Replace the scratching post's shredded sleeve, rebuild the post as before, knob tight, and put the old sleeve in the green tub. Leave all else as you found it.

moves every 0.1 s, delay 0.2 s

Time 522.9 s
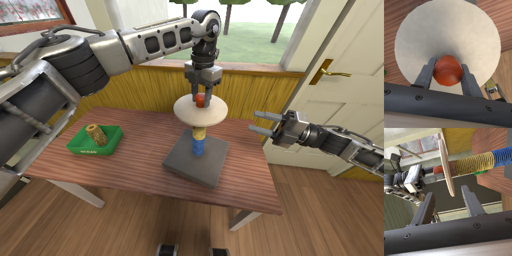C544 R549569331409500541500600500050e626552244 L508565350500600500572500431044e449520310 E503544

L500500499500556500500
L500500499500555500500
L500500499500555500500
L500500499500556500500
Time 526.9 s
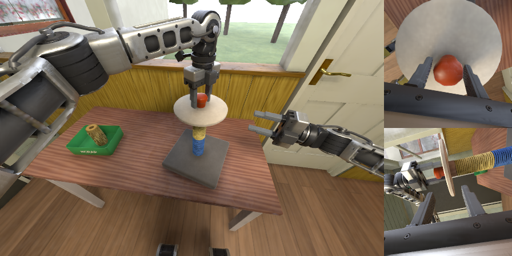C544 R549569331409500541500600500050e626552244 L508565350500600500567500574056e449519310 E503544

L500500500500453501460
L500500500500491500460
L500500500500533499460
L500500499500552500490
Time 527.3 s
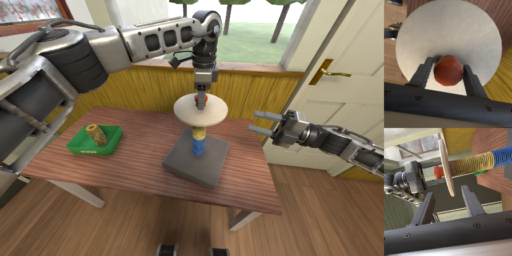C544 R549569331409500541500600500050e626552244 L508565350500600500504500600045e449518310 E503544

L500500499500555500490
L500500499500555500490
L500500499500554500500
L500500499500554500500
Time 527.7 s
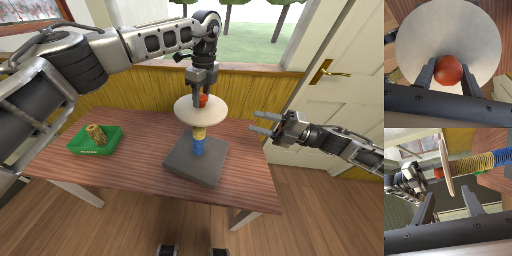C544 R549569331409500541500600500050e626552244 L508565350500600500564500577044e449519310 E503544

L500500499500555500500
L500500499499555500500
L500500499499555500500
L500500499500555500500
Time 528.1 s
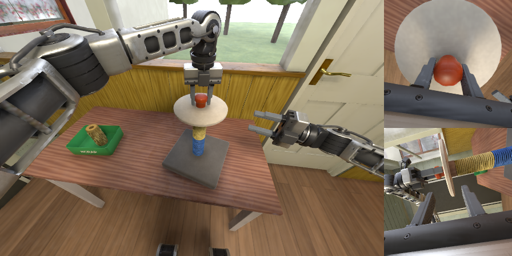C544 R549569331409500541500600500050e626552244 L508565350500600500600500495044e449520310 E503544

L500500499500555500500
L500500499500555500500
L500500499500555500500
L500500499500555500500
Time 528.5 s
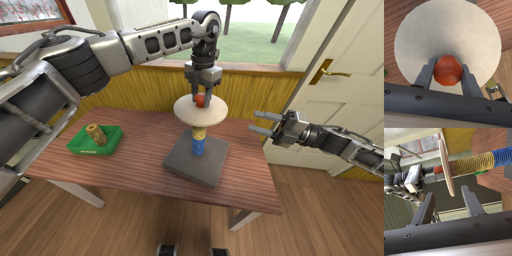C544 R549569331409500541500600500050e626552244 L508565350500600500571500430044e449520310 E503544

L500500499500554500500
L500500499500554500500
L500500499500555500500
L500500499500555500500
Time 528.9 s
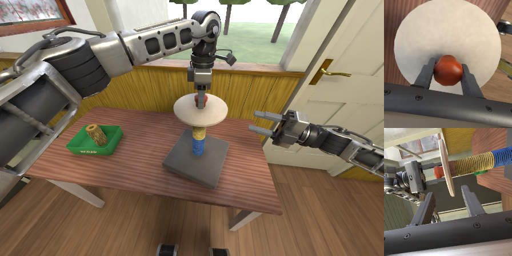C544 R549569331409500541500600500050e626552244 L508565350500600500486500401044e449521310 E503544

L500500499500555500500
L500500499500555500500
L500500499500555500500
L500500499500555500500
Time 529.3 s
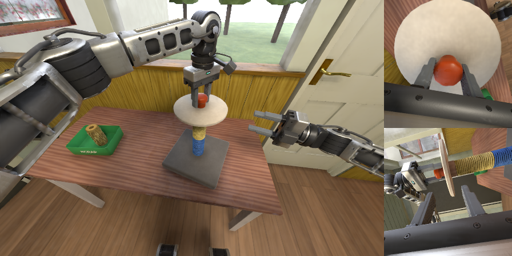C544 R549569331409500541500600500050e626552244 L508565350500600500417500444044e449521310 E503544

L500500499500555500500
L500500499500555500500
L500500499500551500500
L500500499500531500500
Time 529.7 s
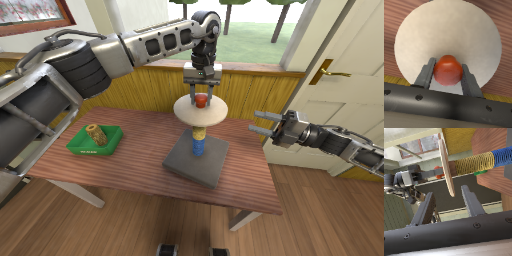C544 R549569331409500541500600500050e626552244 L508565350500600500401500513044e449522311 E503544

L500500499500511500500
hold
hold
L500500499500476500511
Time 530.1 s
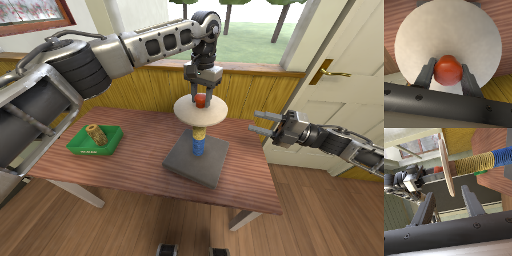C544 R549569331409500541500600500050e626552244 L508565350500600500419500559044e449522311 E503544

L500500499500453500500
L500499499500445500500
L500500500500445500500
L499500501500445500500
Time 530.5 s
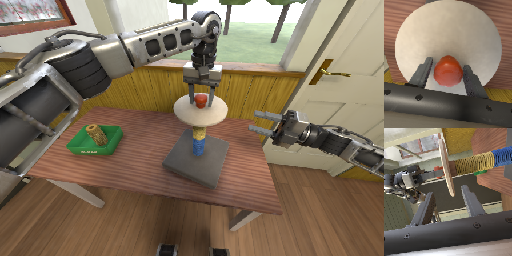C544 R549569331409500541500600500050e626552244 L508566350500600500404500528055e449522311 E503544

L500500500500445500500
L500500500500445500500
L500500500500446500500
L500500500500446500500
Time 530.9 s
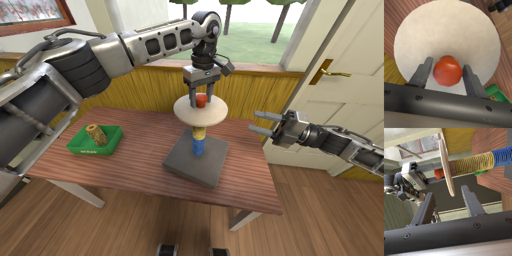C544 R549569331409500541500600500050e626552244 L508565350500600500421500439055e449521311 E503544

L500500500500445500500
L500500500500445500500
L500500500500445500500
L500500500500445500500
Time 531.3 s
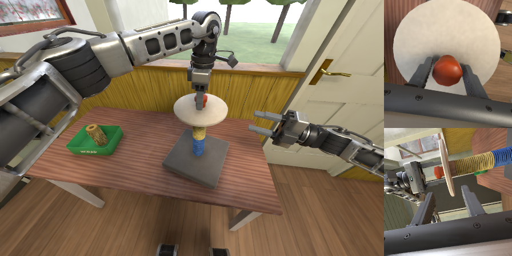C544 R549569331409500541500600500050e626552244 L508565350500600500492500400055e449521311 E503544

L500500500500445500500
L500500500500445500500
L500500500500445500500
L500500500500446500500
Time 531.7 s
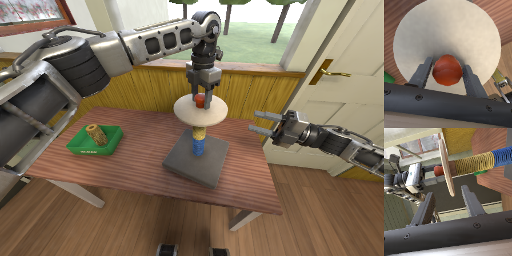C544 R549569331409500541500600500050e626552244 L508565350500600500560500420055e449521310 E503544

L500500500500446501500
L500500500500445501500
L500500500500445500500
L500500500500445500500
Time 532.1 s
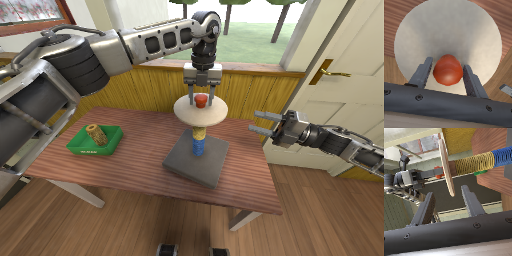C544 R549569331409500541500600500050e626552244 L508565350500600500600500490055e449520310 E503544

L500500500500445500500
L500500500500445500500
L500500500500445500500
L500500500500446500500
